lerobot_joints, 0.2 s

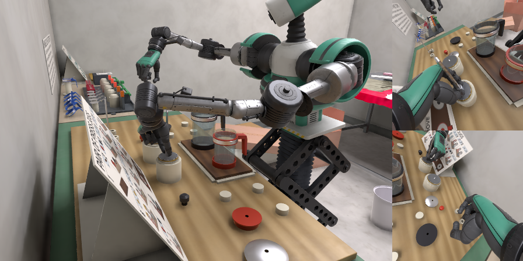R joints 95 74 -72 105 99 -68 -9, 511 -279 224, 0 0 -100, 77 64 0, 11, tips 17 28 106, 17 66 108, 7 43 74, -10 40 66, -22 39 60. L joints 83 16 -57 40 100 -100 -64, 573 105 114, -30 2 -95, 5 100 0, 8, tips 18 -35 124, 24 -58 125, 6 -58 124, -10 -43 56, -22 -42 51. Torso joints 232. Base. Camera 799 831 466, -38 -85 -36, -92 40 1
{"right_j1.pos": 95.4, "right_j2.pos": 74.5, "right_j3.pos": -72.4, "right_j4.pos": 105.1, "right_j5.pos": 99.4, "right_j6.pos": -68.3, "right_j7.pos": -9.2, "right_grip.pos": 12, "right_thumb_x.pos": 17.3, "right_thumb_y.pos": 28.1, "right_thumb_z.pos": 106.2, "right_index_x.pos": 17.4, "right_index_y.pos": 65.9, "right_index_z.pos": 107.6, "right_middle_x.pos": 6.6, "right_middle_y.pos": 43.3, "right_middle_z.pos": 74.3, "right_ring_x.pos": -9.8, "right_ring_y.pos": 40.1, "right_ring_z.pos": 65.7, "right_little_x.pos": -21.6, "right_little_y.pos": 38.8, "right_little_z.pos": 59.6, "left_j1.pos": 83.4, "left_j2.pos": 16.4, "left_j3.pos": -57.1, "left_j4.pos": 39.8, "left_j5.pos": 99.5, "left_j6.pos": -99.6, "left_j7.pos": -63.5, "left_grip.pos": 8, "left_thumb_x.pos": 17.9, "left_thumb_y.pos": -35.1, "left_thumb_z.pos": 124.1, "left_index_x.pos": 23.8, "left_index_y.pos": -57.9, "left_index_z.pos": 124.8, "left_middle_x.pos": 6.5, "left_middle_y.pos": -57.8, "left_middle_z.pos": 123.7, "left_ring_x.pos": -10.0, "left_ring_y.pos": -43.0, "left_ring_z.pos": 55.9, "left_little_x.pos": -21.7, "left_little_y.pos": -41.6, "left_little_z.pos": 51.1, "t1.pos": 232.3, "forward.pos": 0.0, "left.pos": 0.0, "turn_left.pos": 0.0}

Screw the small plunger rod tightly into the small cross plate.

{"right_j1.pos": 95.4, "right_j2.pos": 74.4, "right_j3.pos": -72.4, "right_j4.pos": 105.0, "right_j5.pos": 99.4, "right_j6.pos": -68.4, "right_j7.pos": -9.2, "right_grip.pos": 12, "right_thumb_x.pos": 17.3, "right_thumb_y.pos": 28.0, "right_thumb_z.pos": 106.3, "right_index_x.pos": 17.2, "right_index_y.pos": 66.5, "right_index_z.pos": 107.4, "right_middle_x.pos": 6.6, "right_middle_y.pos": 43.3, "right_middle_z.pos": 74.4, "right_ring_x.pos": -9.8, "right_ring_y.pos": 40.0, "right_ring_z.pos": 65.8, "right_little_x.pos": -21.4, "right_little_y.pos": 38.8, "right_little_z.pos": 59.5, "left_j1.pos": 83.5, "left_j2.pos": 16.1, "left_j3.pos": -56.9, "left_j4.pos": 39.3, "left_j5.pos": 99.6, "left_j6.pos": -100.2, "left_j7.pos": -63.8, "left_grip.pos": 0, "left_thumb_x.pos": 8.9, "left_thumb_y.pos": -53.1, "left_thumb_z.pos": 117.1, "left_index_x.pos": 21.8, "left_index_y.pos": -49.0, "left_index_z.pos": 121.6, "left_middle_x.pos": 6.3, "left_middle_y.pos": -53.1, "left_middle_z.pos": 122.8, "left_ring_x.pos": -10.1, "left_ring_y.pos": -43.2, "left_ring_z.pos": 55.7, "left_little_x.pos": -21.2, "left_little_y.pos": -41.4, "left_little_z.pos": 51.4, "t1.pos": 232.1, "forward.pos": 0.0, "left.pos": 0.1, "turn_left.pos": 0.0}
